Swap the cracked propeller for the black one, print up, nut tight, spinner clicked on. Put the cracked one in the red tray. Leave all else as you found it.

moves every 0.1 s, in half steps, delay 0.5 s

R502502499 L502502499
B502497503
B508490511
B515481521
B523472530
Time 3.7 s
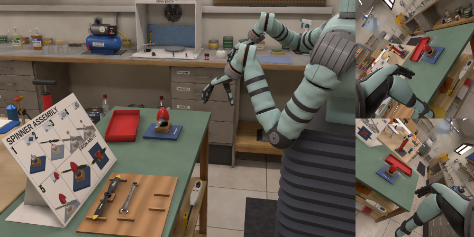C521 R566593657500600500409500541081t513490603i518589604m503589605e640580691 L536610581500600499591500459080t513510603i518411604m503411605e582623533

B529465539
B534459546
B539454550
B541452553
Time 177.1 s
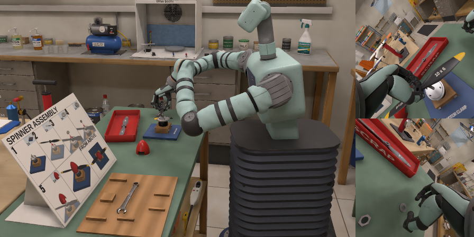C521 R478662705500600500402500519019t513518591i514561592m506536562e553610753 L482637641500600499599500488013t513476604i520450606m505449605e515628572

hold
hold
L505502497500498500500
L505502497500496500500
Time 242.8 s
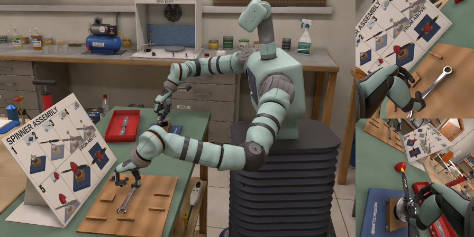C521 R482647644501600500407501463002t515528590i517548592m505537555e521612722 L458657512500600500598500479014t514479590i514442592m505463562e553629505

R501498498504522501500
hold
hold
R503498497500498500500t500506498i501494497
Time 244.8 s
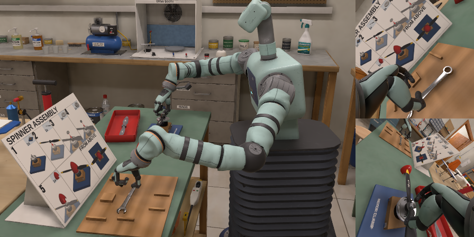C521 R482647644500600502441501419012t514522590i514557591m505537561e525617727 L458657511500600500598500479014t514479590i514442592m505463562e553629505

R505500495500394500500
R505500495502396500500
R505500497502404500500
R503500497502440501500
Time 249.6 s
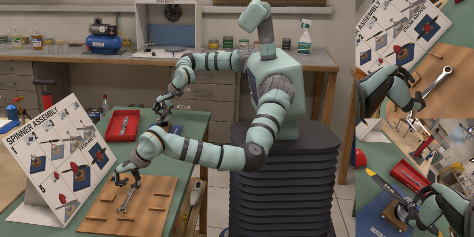C521 R482647644501600500400501506012t514522590i516554592m505538554e518610717 L458657512500600500598500479014t514479590i514442592m505463562e553629505

R501502496498396500500
R501502496498396499500m500500501e485516469
R503500495500396498500
R505500495500396500500
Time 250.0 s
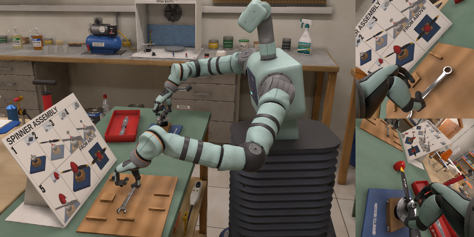C521 R482647644500600501426501432013t514522590i514557591m505536561e525617727 L458657511500600500598500479014t514479590i514442592m505463562e553629505

R505500495500396500500
R505500495500394500500
R505500497502396500500
R505500497502404500500
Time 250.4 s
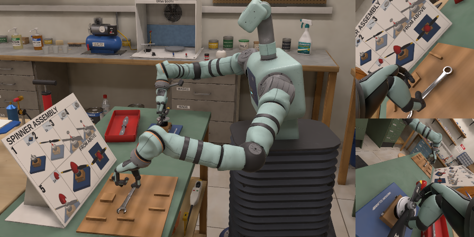C521 R482647644500600500497500400012t514522590i514557592m505536562e522619721 L458657512500600500598500479014t514479590i514442592m505463562e553629505

R503498497502440500500
hold
R504500499502496501500
R504502499
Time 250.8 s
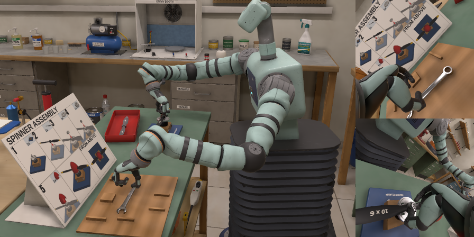C521 R482647643500600499570499429012t514522590i514557592m505536562e514613706 L458657512500600500598500479014t514479590i514442592m505463562e553629505

Rt500502500i500497500
R503502497502502500500t501505500i501495500
R503500497500504500500i501495500
R502500500500506502500i500495500
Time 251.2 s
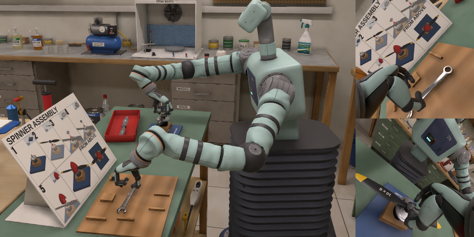C521 R482646643501600499591499459012t514522590i514557592m505536562e512610699 L458657511500600500598500479014t514479590i514442592m505463562e553629505

R502502500500510502500i500495500
R503502497500516500500t500501500i501495500
R503500497500526500500t499497500i500499499
R502502500500556500500t500501499i501497498m500500499
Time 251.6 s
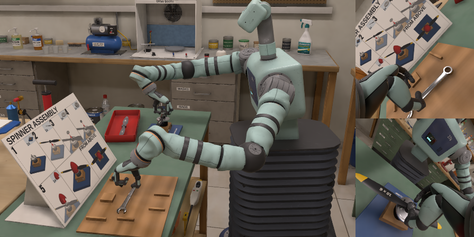C521 R482647643501600500591499458008t514525590i515554592m505536562e512610699 L458657511500600500598500479014t514479590i514442592m505463562e553629505

R500502500500586500500t501505497i501495496m500500497
R500502500500600500500t501508497i501493496e535536570
R500500502500602500500m500500497
R502500501498602500500i502491496m500500497
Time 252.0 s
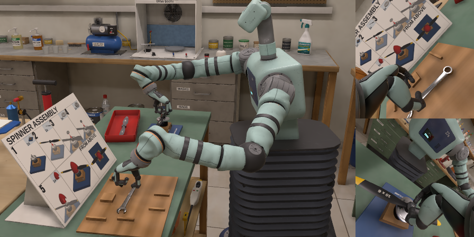C521 R482647643500600500586500449004t515526590i515549592m505536562e513612702 L458657511500600500598500479014t514479590i514442592m505463562e553629505

R502502501498602500500
R502502501498602500500m500500497e529500545
R504502501500602500500t501507497
R506502501500604500500e508490515
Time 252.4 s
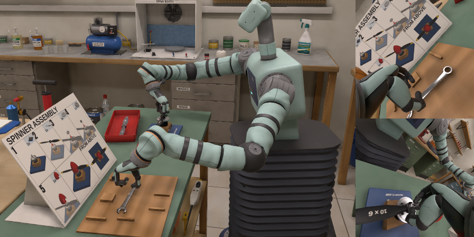C521 R482647643500600501537501407004t515527589i515549591m505536560e520617717 L458657512500600500598500479014t514479590i514442592m505463562e553629505

R506502499498602500500m500500498
R506502499498602500500
R506502499500604500500
R507502496502604500500m500501499
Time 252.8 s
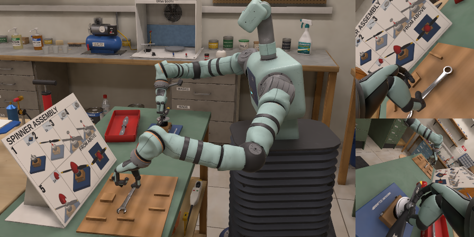C521 R481647644500600501461501408003t515527590i517549592m505537556e525616727 L458657511500600500598500479014t514479590i514442592m505463562e553629505

R507502496502602500500
R505502497502602501500
R505500497502596501500
R503498497504560501500
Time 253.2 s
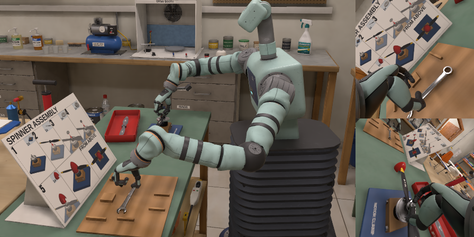C521 R482647644501600499407500463003t515527590i517549592m505537554e521612723 L458657512500600500598500479014t514479590i514442592m505463562e553629505

hold
R503500497502504500500
hold
hold
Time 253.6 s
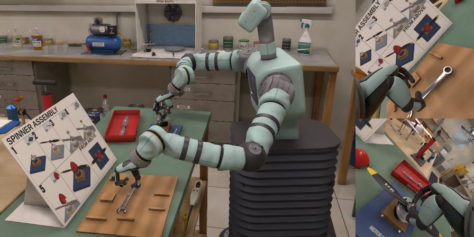C521 R482647645500600499408501539003t515528589i517549592m505537553e513598707 L458657512500600500598500479014t514479590i514442592m505463562e553629505

hold
hold
R503500497500498500500t501503499i500495497
R503500497500496500500t499500500i500499500
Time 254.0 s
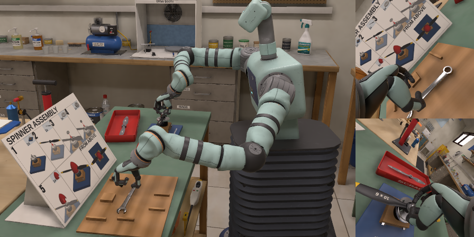C521 R482647645500600500416500555003t515527590i517548592m505537553e512594704 L458657512500600500598500479014t514479590i514442592m505463562e553629505

R503500497500490502500t500499500i500501500
R503502497500478502500t500498500i500502500
R501502496500446500500t500497500i500503500
R501502496500414498500t500496500i500503500
R502502500500398500500t500496500i499507499m500499503
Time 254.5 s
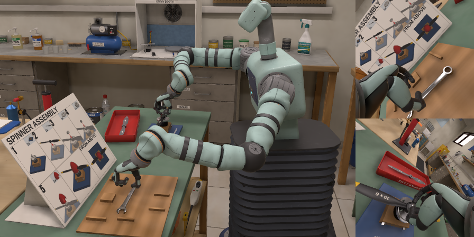C521 R482647645500600500415500553003t515527590i517548592m505537553e512595704 L458657512500600500598500479014t514479590i514442592m505463562e553629505

R502502500499394502500t500498501i498505500m500499506e550570575
R501500498499394502500i498503500m500499506
R501500496499396502500m500500505
R501500496498396500500m500500503
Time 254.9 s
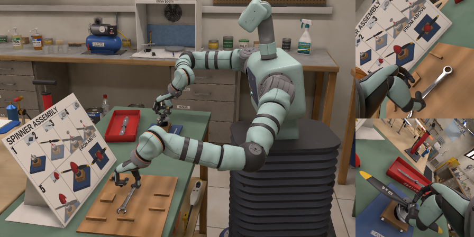C521 R482647644501600500401501516008t515524590i517552592m505537553e516606713 L458657511500600500598500479014t514479590i514442592m505463562e553629505

R501500496498396500500m500500502e512522507
R501500496498396500500
R501500496498396499500m500500501
R501500496500396498500
